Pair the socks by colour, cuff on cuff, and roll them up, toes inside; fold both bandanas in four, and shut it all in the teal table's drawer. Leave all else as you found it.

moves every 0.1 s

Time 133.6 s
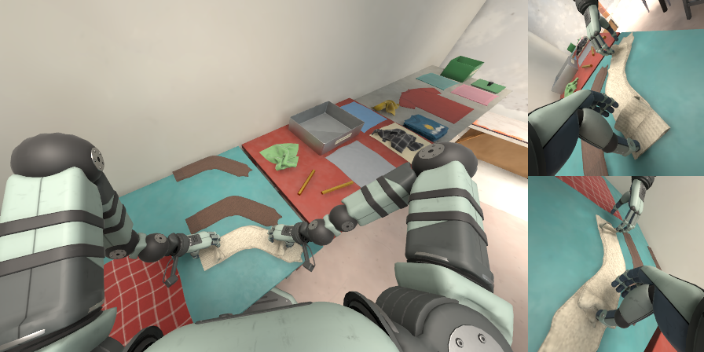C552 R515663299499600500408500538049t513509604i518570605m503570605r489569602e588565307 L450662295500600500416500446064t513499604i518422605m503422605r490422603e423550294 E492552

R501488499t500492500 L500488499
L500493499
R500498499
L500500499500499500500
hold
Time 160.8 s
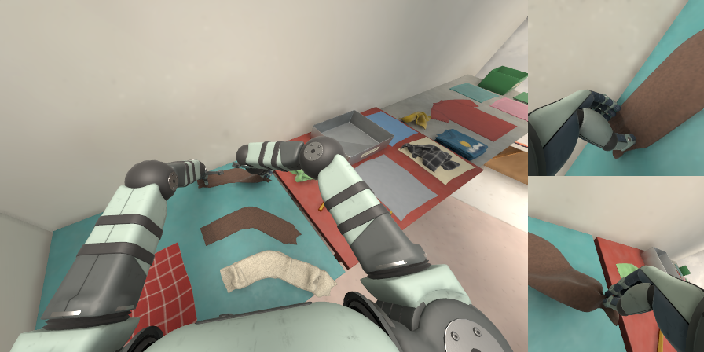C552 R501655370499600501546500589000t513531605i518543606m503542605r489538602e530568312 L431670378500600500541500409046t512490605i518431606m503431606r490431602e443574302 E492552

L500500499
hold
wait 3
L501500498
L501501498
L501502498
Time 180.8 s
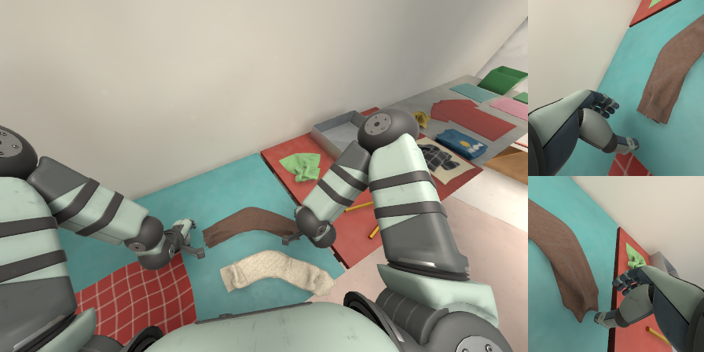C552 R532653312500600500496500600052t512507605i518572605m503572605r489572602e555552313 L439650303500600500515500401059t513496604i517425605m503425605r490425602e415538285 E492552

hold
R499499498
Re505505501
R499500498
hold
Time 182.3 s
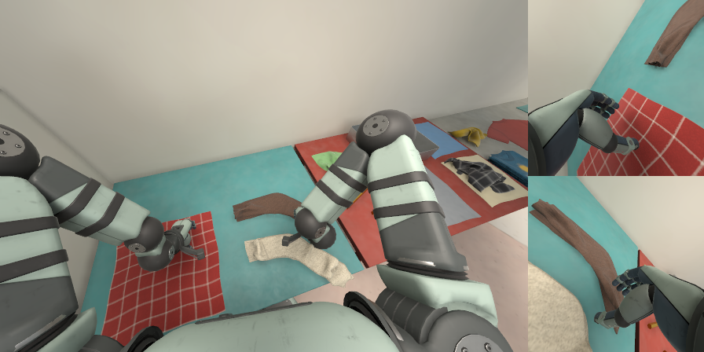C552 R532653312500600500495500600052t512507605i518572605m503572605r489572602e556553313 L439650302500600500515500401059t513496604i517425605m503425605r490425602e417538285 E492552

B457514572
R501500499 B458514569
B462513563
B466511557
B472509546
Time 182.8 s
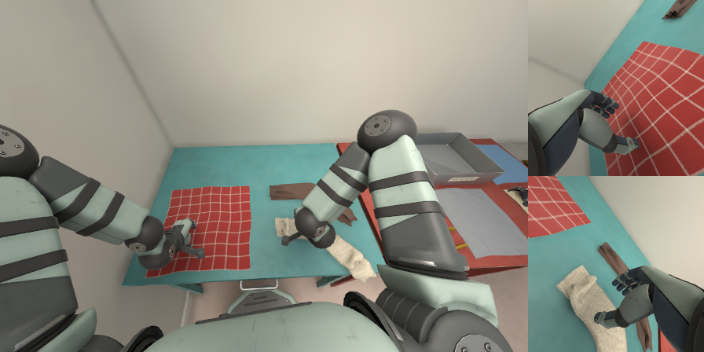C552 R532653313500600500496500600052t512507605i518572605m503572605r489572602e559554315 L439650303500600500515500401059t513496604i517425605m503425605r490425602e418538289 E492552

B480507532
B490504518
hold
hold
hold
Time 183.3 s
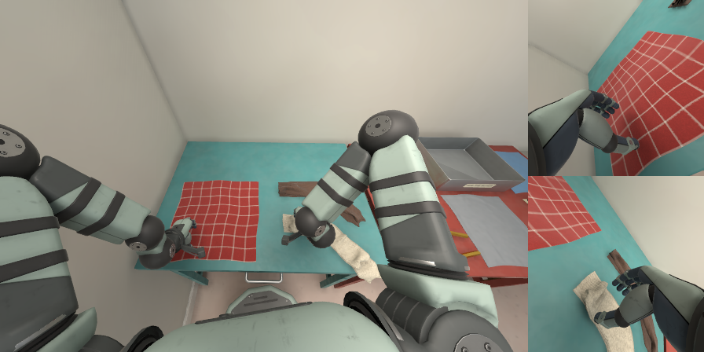C552 R531654312500600500496500600052t512507605i518572605m503572605r489572602e556554313 L439650303500600500515500401059t513496604i517425605m503425605r490425602e416538285 E492552

hold
L500498496500500500500
L500499497
hold
hold
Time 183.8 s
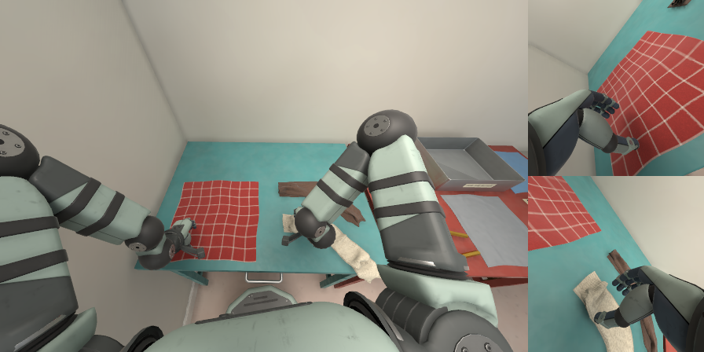C552 R531653312500600500495500600052t512507605i518572605m503572605r489572602e556554314 L439650303500600500515500401059t513496604i517425605m503425605r490425602e416538285 E492552

hold
hold
E493501
E471504
E439508
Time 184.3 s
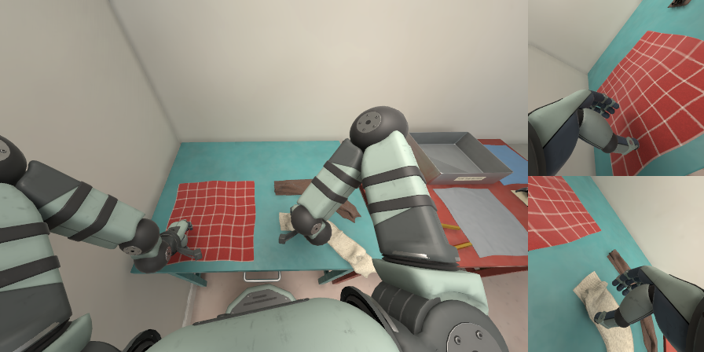C553 R526653314500600500489500599052t512507605i518572605m503572605r489572602e550553317 L435650299500600500521500402059t513496604i517425605m503425605r490425602e413538280 E488553

E406513
E384516
E378516
E390515
E418511
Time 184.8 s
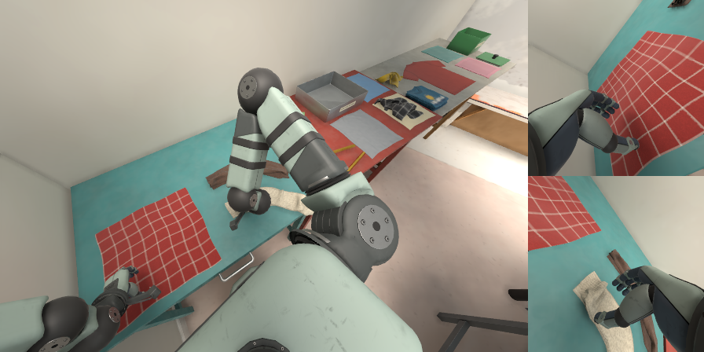C557 R480652317500600500439500580052t512507605i518572605m503572605r489572602e499552332 L409649257500600500569500427059t513496604i517425605m503425605r490425602e400537229 E457557

hold
hold
hold
hold
hold
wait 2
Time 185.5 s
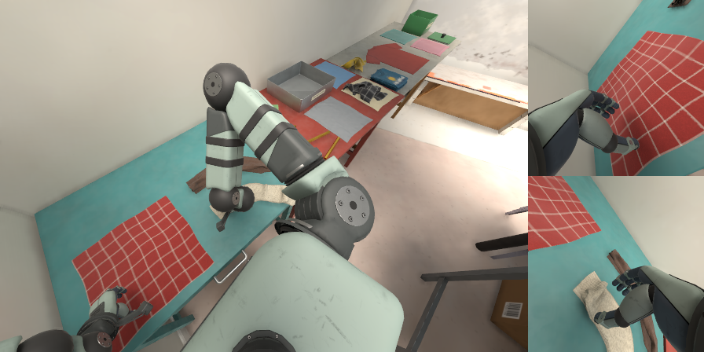C558 R466652313500600500427500569052t512507605i518572605m503572605r489572602e483552331 L407648242500600500580500439059t513496604i517425605m503425605r490425602e402536213 E448558

R504501510500497500500t500497500i500503500m500503500r500504500e530498522 L501502506500504500500
R506502521500494500500t500493500i500507500m500507500r500507500e564500542 L500504513500508500500
R507503526500493500500 L500504517500509500500
R508502526500493500500 L500503518500509500500
R508502527500492500500 L500504517500510500500
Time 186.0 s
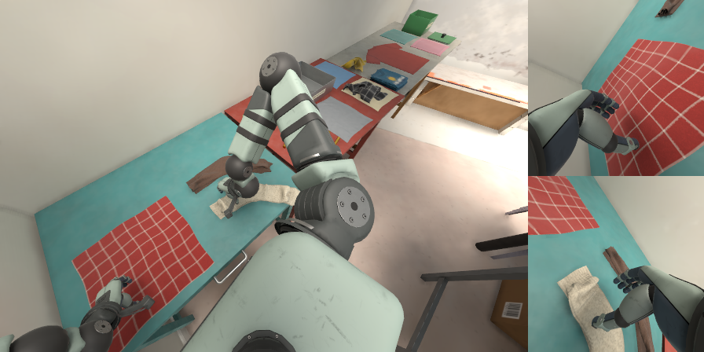C558 R469653323500600500422500562065t512501605i518578605m503578605r489578602e514555347 L406650249500600499571499430059t513496604i517425605m503425605r490425602e399539209 E448558

R508502528500491500500 L500506517501511500500
R508502530501491501500 L499506518501511500500
R508503531501490501500e556520496 L498506519500511500500
R510503531501490500500e547516492 L499506520500512500500
R520502525501492501500 L506505517501513500500
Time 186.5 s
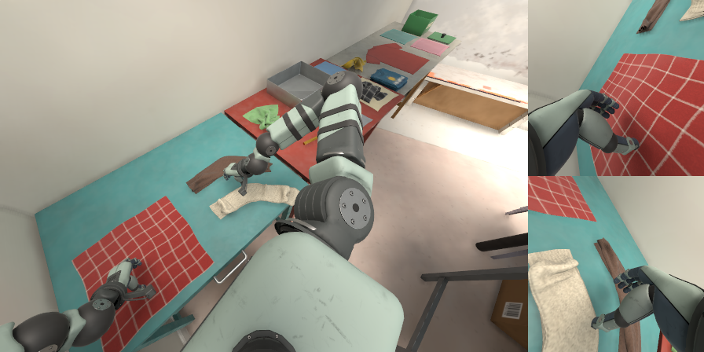C558 R473655340500600500413500548066t512500605i518579605m503579605r489579602e550565348 L405654259500600499554500416059t513496604i517425605m503425605r490425602e396545208 E448558

R531500514501493503500 L515502512501513500500
R535499508502493504500 L520501510500513500500
R536500506502493505500e560548453 L522501510500513500500
R537500508502493504500e547538451 L520502510500513500500
R537500509502493503500 L519502510500514499500
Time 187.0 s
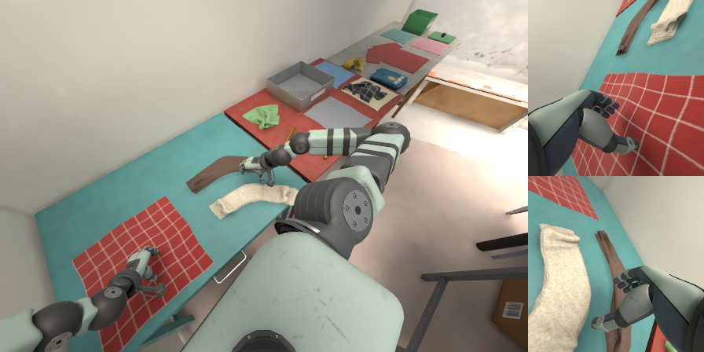C558 R489655346492600502407492536066t512500605i518579605m503579605r489579602e582587326 L414655266499600500531500405059t513496604i517425605m503425605r490425602e396547213 E448558

R536500508502493504500 L518503510500514499500
R535500508502494504500 L519502510501513500500
R536500508502494504500 L521502511501513500500
R536499507502493504500 L521502511500514500500
R532499500502495506500 L524502512500515500500
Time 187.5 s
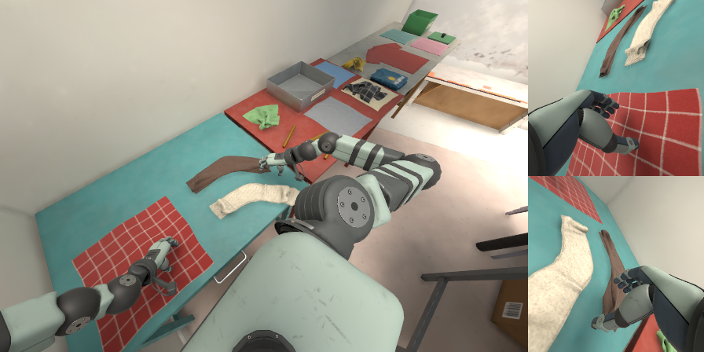C558 R509655351483599504404483523066t512500605i518579605m503579605r489579602e594591307 L425657273500600500506500400059t513496604i517425605m503425605r490425602e397550220 E448558

R529500492502496509500 L529502512500516499500
R527500488502497510500e510504468 L532502511500517499500
R527500487502497510500e508503469 L533502512500517500500
R526500487502497510500e507495475 L532503513500517500500
R527500487502498510500e507488481 L533503514500517500500
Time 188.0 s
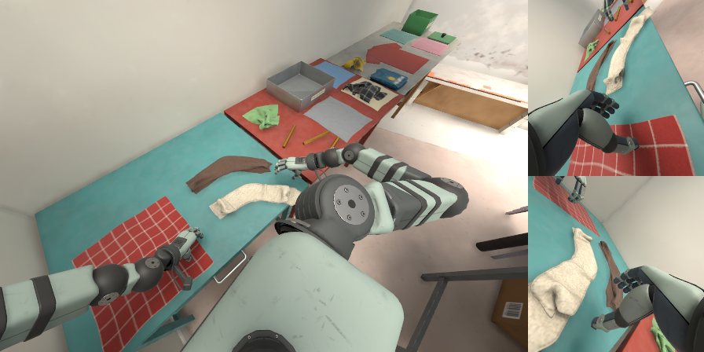C558 R523655346465594506408465516066t512500605i518579605m503579605r489579602e599591291 L443658281500600500473500404059t513496604i517425605m503425605r490425602e403552232 E448558

R527500487502497510500e506485487 L532502513500517500500
R526500486502497510500e505484491 L532502512500517500500
R523502479502498511500e504487489 L531503513500517500500
R520504471502499512500e503490485 L531503513501517500500
R519505466502500513500e502492484 L532502513501517499500
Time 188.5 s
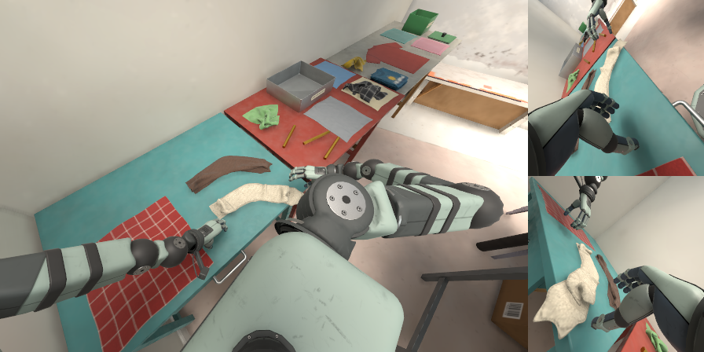C558 R536656336447584508417446512066t512500605i518579605m503579605r489579602e602584282 L461659288499600500444500417059t513496604i517425605m503425605r490425602e411554244 E448558

R518505466502500513500e501495488 L531502512500516499500
R512503478501500509500e501497496 L520502507500510500500
L507501502
R499499498
hold
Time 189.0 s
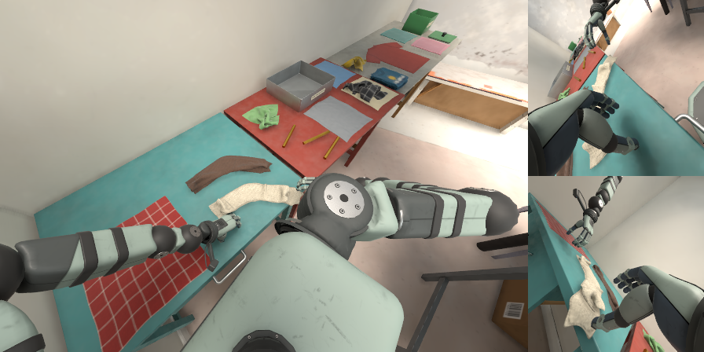C558 R540657327436576509425435511066t512500605i518579605m503579605r489579602e602581279 L470660292500600500432500427059t513496604i517425605m503425605r490425602e417556249 E448558

hold
hold
R500500500 L500499499
L499499498
hold
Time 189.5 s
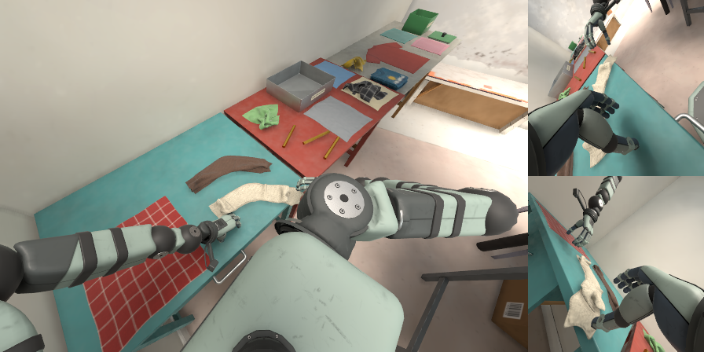C558 R540657327436576509424435511066t512500605i518579605m503579605r489579602e602581280 L469660292500600500432500427059t513496604i517425605m503425605r490425602e416556249 E448558

hold
hold
hold
R499508499
R498516499e498508512
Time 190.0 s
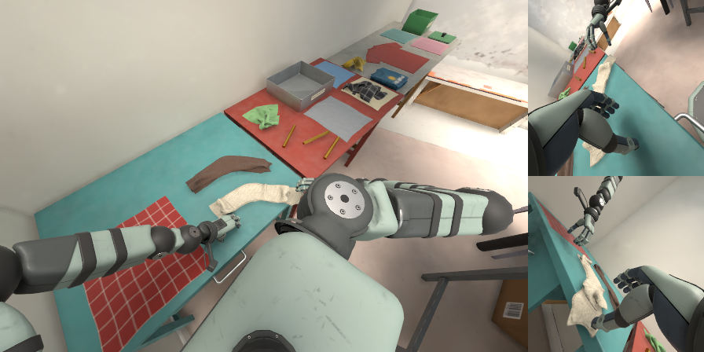C558 R540659328436576509425435511066t512500605i518579605m503579605r489579602e602583280 L469660292500600500432500427059t513496604i517425605m503425605r490425602e417556249 E448558

R498518500e497509517
R499518499500499499500e497509515
R499519499e497510512
R497517499e496511512
R493510499e497507510
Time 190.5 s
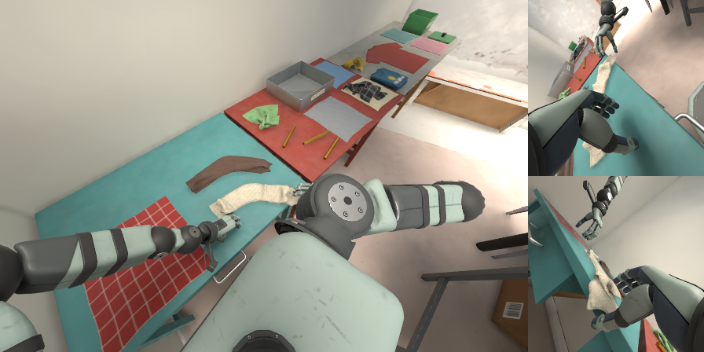C558 R538670327436577509424436511066t512500605i518579605m503579605r489579602e600588288 L469660292500600500432500427059t513496604i517425605m503425605r490425602e416556249 E448558

R489502500e498502508
R487499501e499500506
R486499501e498502508
R486499501
R487498500
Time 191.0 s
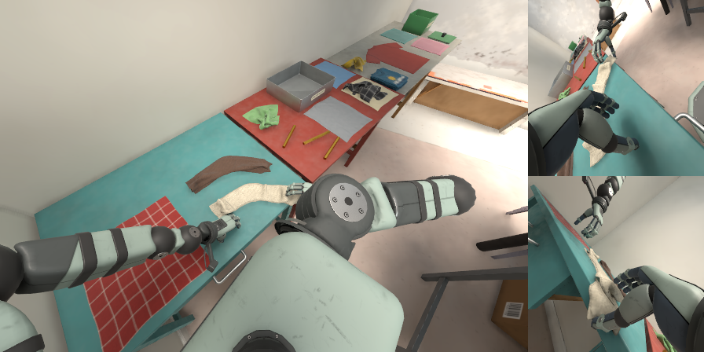C558 R531670329437577509424436511066t512500605i518579605m503579605r489579602e599589292 L469660292500600500432500427059t513496604i517425605m503425605r490425602e417556249 E448558

R490496500500500496500
R492494500500500493500
R494493500499500491500
R494493500499500490500
R494496500498500489500
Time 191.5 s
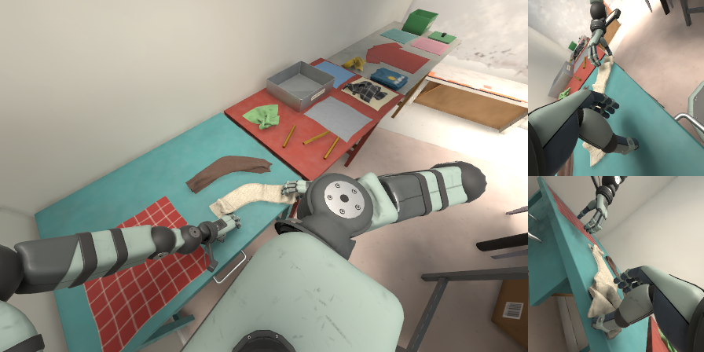C558 R527667329449586507415449512066t512500605i518579605m503579605r489579602e600582296 L469660292500600500432500427059t513496604i517425605m503425605r490425602e417556249 E448558

R494499501498500487500
R493500501498500485500
R493500501498500485500
R493500501498500485500
R494500501499500485500
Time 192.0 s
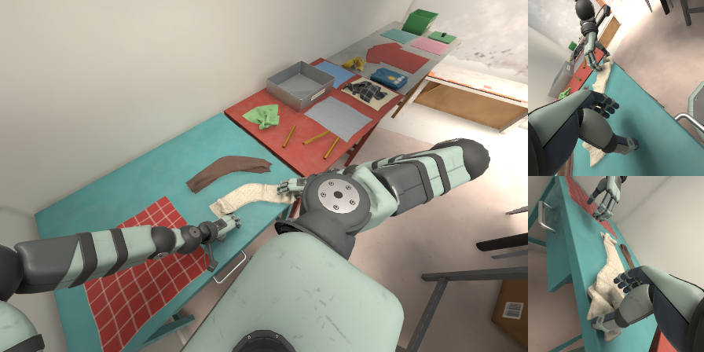C558 R525668330475597503404475513067t513499605i518579605m503579605r489579602e598573303 L469660292500600500432500427059t513496604i517425605m503425605r490425602e417556249 E448558

R495501500499500487500
R497502500498500489500
R497502500499500490500
R498502500499501491500
hold
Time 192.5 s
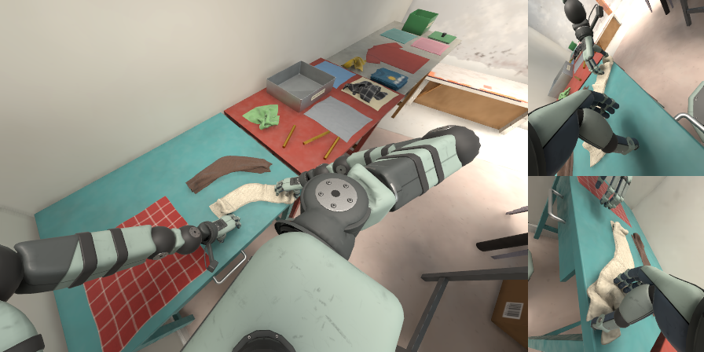C558 R524670331494600501401494514067t513500605i518579605m503579605r489579602e595571310 L469660292500600500432500427059t513496604i517425605m503425605r490425602e417556249 E448558

R500499499500500498500
hold
hold
R497498498499500494500i500498500m500498500r500498500
R495496498497500487500t500504500i500494500m500495500r500495500
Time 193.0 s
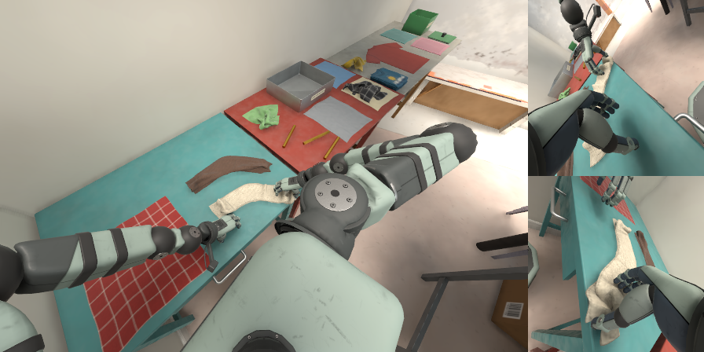C558 R523669330502600499401502514066t513500605i518578605m503578605r489578602e594571312 L469660292500600500432500427059t513496604i517425605m503425605r490425602e416556249 E448558

R494495499497500484500t500508500i500491500m500491500r500492500 L500500499
R493495500498500483500t500511500i500489500m500489500r500490500
R493495499498500483500t500511500i500489500m500488500r500489500
R493496499498500484500t500510500i500495500m500495500r500495500
R493497499498500485500t500503500i500495500m500495500r500495500
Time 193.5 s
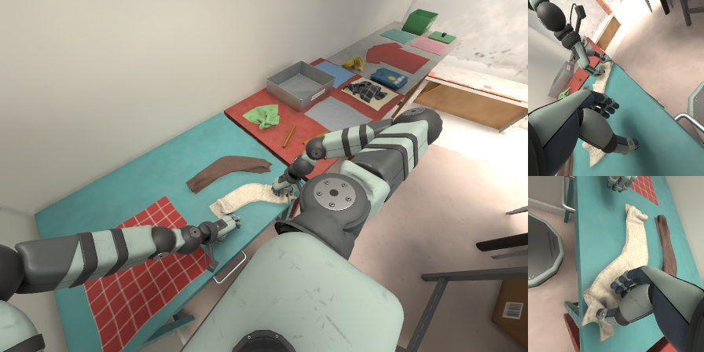C558 R521667330529595495405530513040t513512605i518564605m503564605r489565602e585572324 L470660292500600500432500427059t513496604i517425605m503425605r490425602e417556249 E448558

R493497500498501486500t500503500
R494498500498501487500i500498500m500499500r500496500
R494499499498500488500t501514497i500493499m500496499r500494500
R495500499498500490500t500502500i501500500m500499500r500499500
R496500499499500493500i500501500r500501500
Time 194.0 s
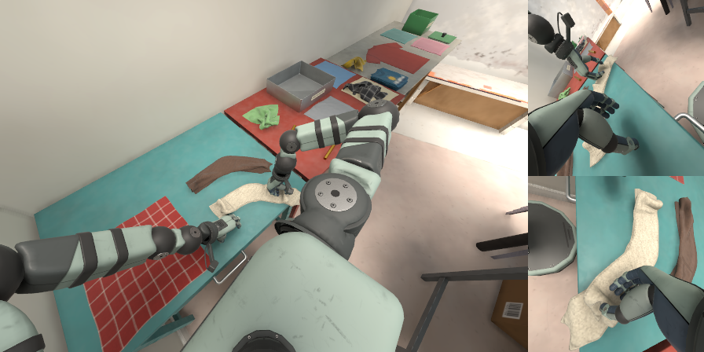C558 R519666331551586492415551512026t513521604i518559605m503561605r489560602e571576337 L470660292500600500432500427059t513496604i517425605m503425605r490425602e417556249 E448558

R497500499500500496500
Rm500501500
Rt500499500
hold
hold
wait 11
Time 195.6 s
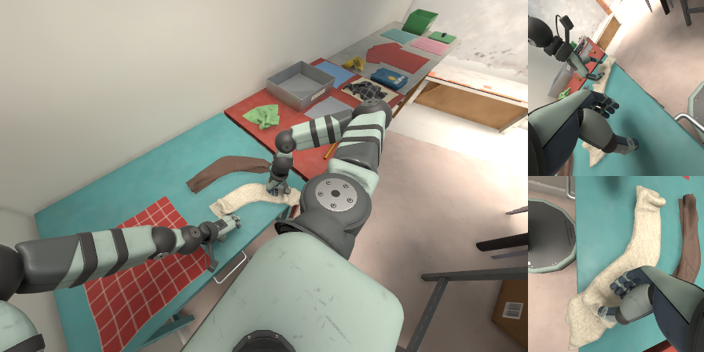C558 R518666331554584492417554512033t513516605i518562605m503562605r489562602e568576339 L470660292500600500432500427059t513496604i517425605m503425605r490425602e417556249 E448558

R504498498501500505500t500499500i500502500m500502500r500502500
R507496498502500511500t500495500i500505500m500505500r500505500
R509495498502500513500t500492500i500508500m500508500r500509500
R509495498502500513500t500489500i500510500m500510500r500511500
R508496498502500513500t500488500i500511500m500511500r500512500
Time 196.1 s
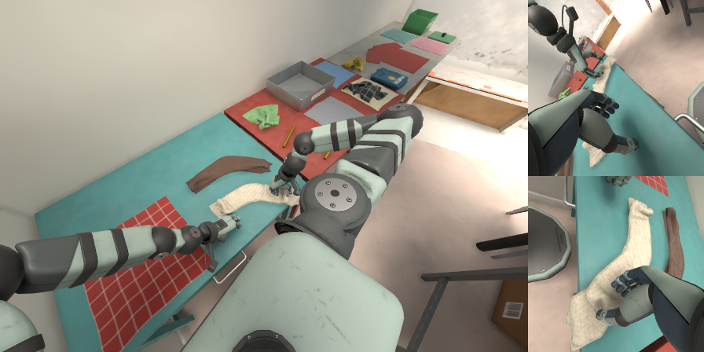C558 R521665331538592494409538513047t512510605i518569605m503569605r489570602e581573329 L470660292500600500432500427059t513496604i517425605m503425605r490425602e417556249 E448558

R507496499502499513500t500488500i500512500m500512500r500511500
R507496499502499513500t500488500i500512500m500512500r500511500
R508496498502500512500t500488499i500509500m500512500r500511500
R507498498502500509500i500506500
R506499499502500506500i500504499
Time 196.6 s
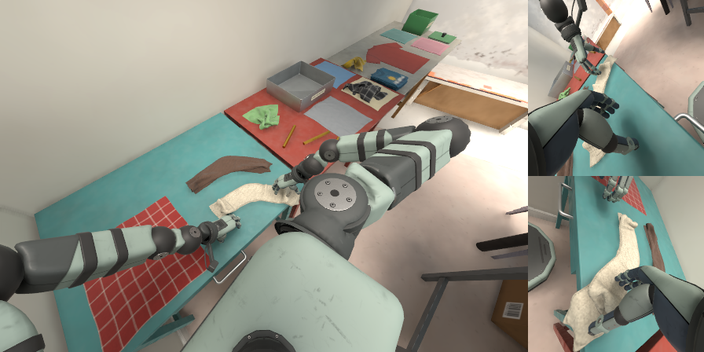C558 R524664331517599498402517513081t512492604i518586605m503587605r489587603e592569314 L469660292500600500432500427059t513496604i517425605m503425605r490425602e417556249 E448558

R505500499501500504500
R505501498500500504500
R505501498500500504500
R505501498501500504500
R505500498501500504500
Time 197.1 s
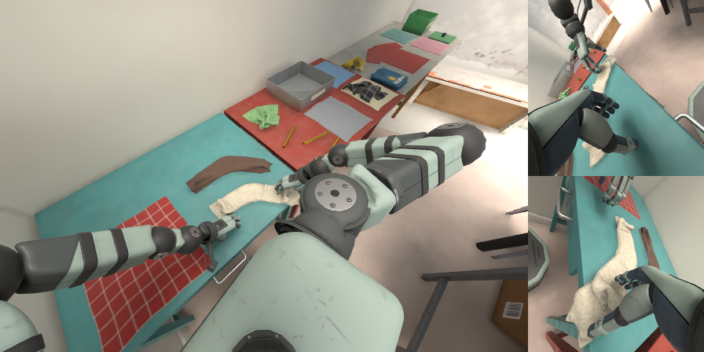C558 R526665330509600499401509514081t512491604i518585606m503588605r489588603e595569309 L469660292500600500432500427059t513496604i517425605m503425605r490425602e417556249 E448558

R505500498501500503500
R505500498501500503500
R505500498500500504500
R505501498500500504500
R505501499501500504500
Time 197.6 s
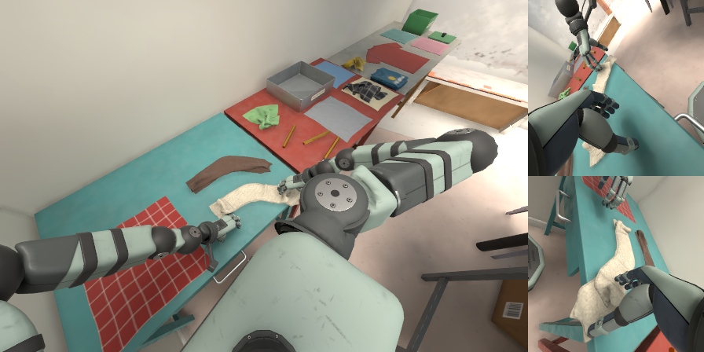C558 R528665330502600500401502514081t512491604i518585606m503588605r489588603e597569305 L469660292500600500432500427059t513496604i517425605m503425605r490425602e417556249 E448558

R503504498501500505500
R502507498501500507500
R502508499501500508500
R502508499501500507500
R502508499501500507500
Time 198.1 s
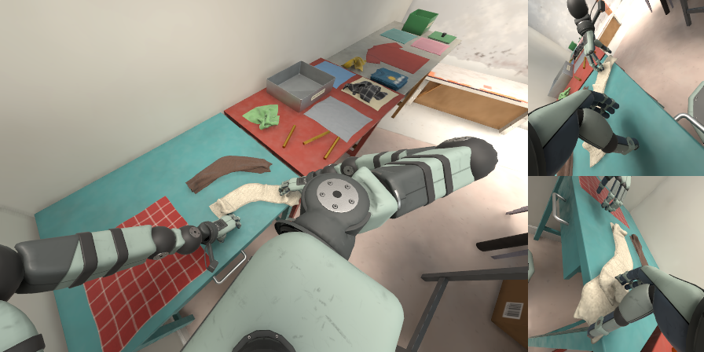C558 R529669330490599501401490514081t512491604i518585606m503588605r489588603e598572302 L469660292500600500432500427059t513496604i517425605m503425605r490425602e417556249 E448558

R502507499501500507500
R501504499501500504500
hold
hold
hold
hold
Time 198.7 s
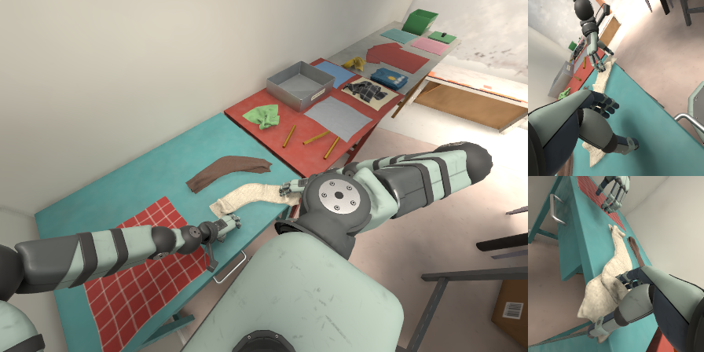C558 R529671330483599502402483514081t512491604i518585606m503588605r489588603e598574302 L469660292500600500432500427059t513496604i517425605m503425605r490425602e417556249 E448558

R498500499t500505501i500501500m500498500r500499500
R497499499500501499500t500508501i500497500m500495500r500496500
R496498499500501497500t500511501i500494500m500491500r500493500
R497497499500500495500t500511500i500491500m500490500r500490499
R496497499500500495500t500511500i500490499m500489500r500489500
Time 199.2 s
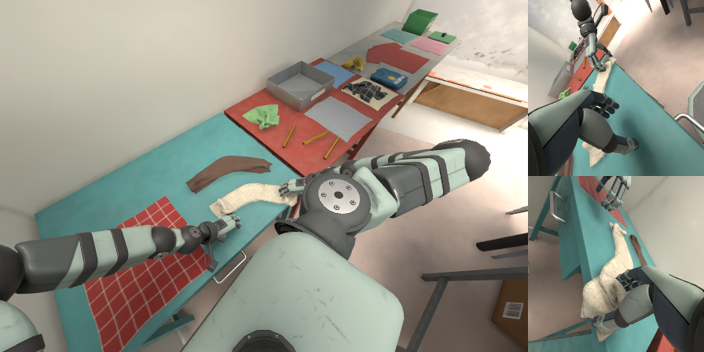C558 R528670330488599502402488514063t513503605i517577606m503579605r489580602e598574303 L469660292500600500432500427059t513496604i517425605m503425605r490425602e417556249 E448558

R496498499500500496500t500504500i500491500m500489500r500489500
R497498499t500504500i500497500m500495500r500495500
R497498500500500499500t500504500i500497500m500496500r500495500
R497499500t500510500i500496500m500499500r500495500
R497499499t499500500i500500499r500499500
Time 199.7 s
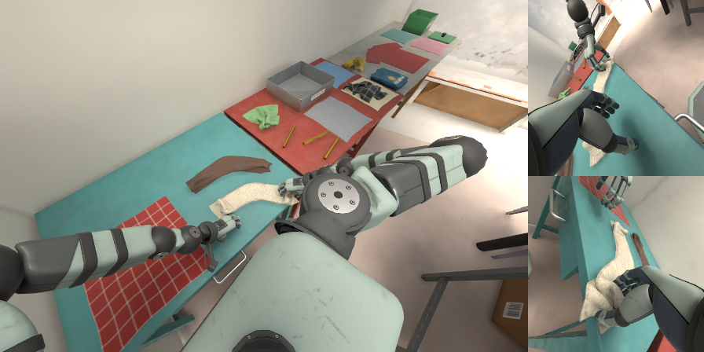C558 R526670330492600502401492514049t513509605i517570605m503571605r489570602e597573305 L469660292500600500432500427059t513496604i517425605m503425605r490425602e417556249 E448558

R497500499t500503500i500498500m500498500r500499500
R497500499500500501500t500498500i500501500m500499500r500501500
R497499499
R497499499
Rt500499500
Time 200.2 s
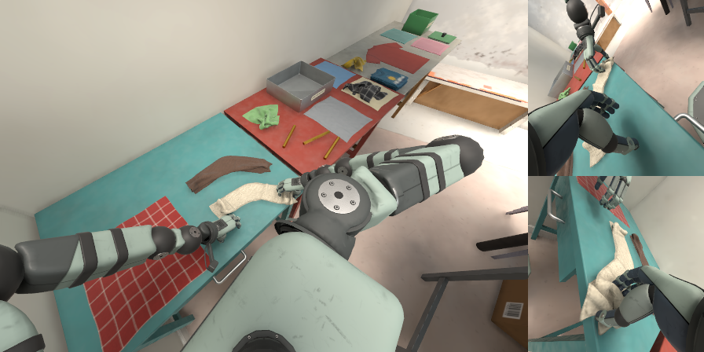C558 R524670330491600502401491514048t513509605i517570605m503570605r489570602e597574306 L469660292500600500432500427059t513496604i517425605m503425605r490425602e417556249 E448558

R499499499
hold
Rt500500499
R500500499
hold
Rt500502500i500498500m500498500r500498500
R500500500500500501500t500505501i500495500m500495500r500495500
R500500500500499503500t500506501
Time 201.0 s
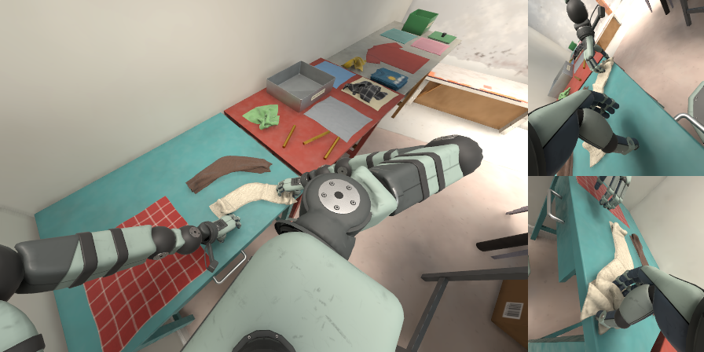C558 R524670331490600501402490514046t513510604i517568605m503568605r489568602e597574306 L469660292500600500432500427059t513496604i517425605m503425605r490425602e417556249 E448558

R499500500501499503500i500495500m500495500r500495500
R498501499501500503500t500504500i500495500m500495500r500495500
R497501499500501503500t500504500i500495500m500495500r500495500
R497502499500500503500t500505500i500495500m500495500r500494500
R497502500i500495500m500495500r500494500
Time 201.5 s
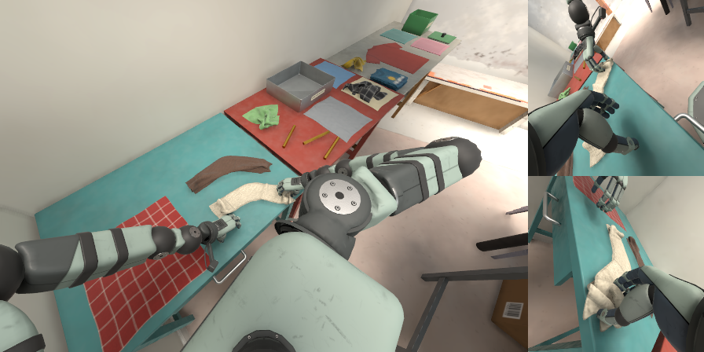C558 R523670331485599502402485514036t512512605i517561605m503560605r489560602e597575306 L469660292500600500432500427059t513496604i517425605m503425605r490425602e417556249 E448558

R497502500501500502500i500495500m500495500r500494500
R497502499t501506500i500495500m500495500r500494500
R497502499500500502500t500506500i500495500m500495500r500494500
R497502499t501507500i500494500m500495500r500494500
R497501499t501507500i500494500m500495500r500494500
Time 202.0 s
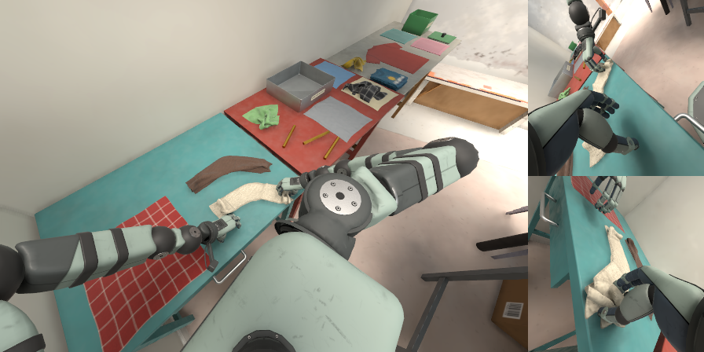C558 R521670331483599503402483514025t512516605i517553606m503553605r489551603e596576307 L469660292500600500432500427059t513496604i517425605m503425605r490425602e417556249 E448558

R496501499t501508500i500494500m500495500r500494500
Rt500508500i500494500m500494500r500494500
R498500499t500508500i500494500m500494500r500494499
Rt500508499i500493499m500494499r500494499
Rt500509499i500493498m500494499r500494499
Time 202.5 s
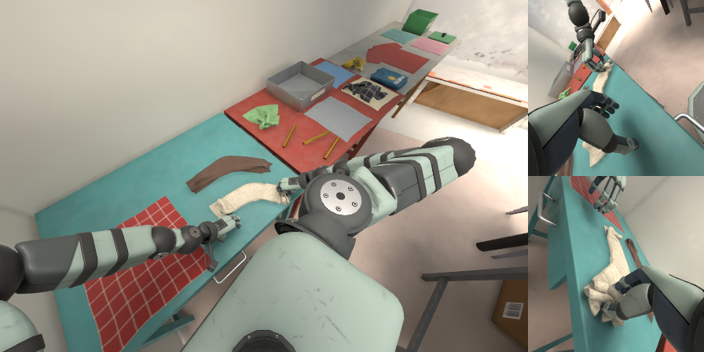C558 R520670331483598503402483513011t513523605i517547606m503547606r489544602e596576307 L469660292500600500432500427059t513496604i517425605m503425605r490425602e417556249 E448558

R500500499i500493498m500494499
Rt500504499m500494499r501496500
Ri500498500m500494500
Rt500511497i499496498m500497498
Rt501517496i499493498m501497498
Rt501522493i499490496m501496496
Rt501522494m501495497
hold
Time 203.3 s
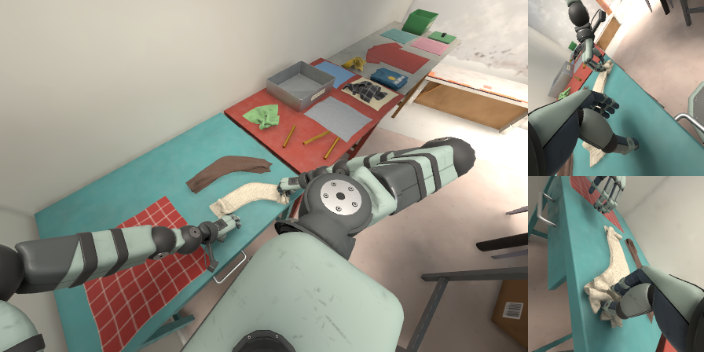C558 R520670331483598503402482514006t513526606i518544606m504543606r489539603e596576307 L469660292500600500432500427059t513496604i517425605m503425605r490425602e417556249 E448558

Rr500499499
R500500499500500499500m500494497
R500497499499500495500
R499494499499501491500t501520493i498489496
R498493499499501489500m501493497
R498493499498500489500
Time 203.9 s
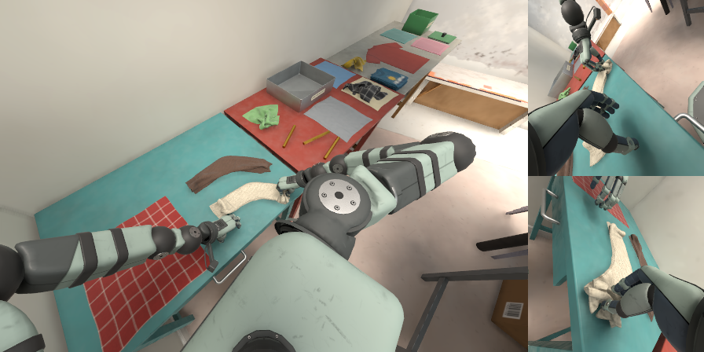C558 R520668331494600501401494514005t513526606i517544606m503543606r489540603e595574309 L469660292500600500432500427059t513496604i517425605m503425605r490425602e417556249 E448558

R498493499498500489500t501521493
R498493499498500488500i500489496
R495494499498500487500
R492495499498500486500
R491495499498500486500
